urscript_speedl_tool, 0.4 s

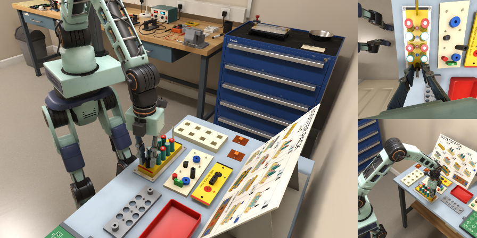R -84 578 624, 0 100 0, 95 0 -31, 23. Base. Camera 1488, 1 56 83, 100 -3 0

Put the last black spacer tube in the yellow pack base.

speedl(in_tool([0.000, 0.000, -0.044, 0.00, 0.00, 0.00]), a=5)
rq_move(213)
set_base([0.000, 0.000, 0.000])
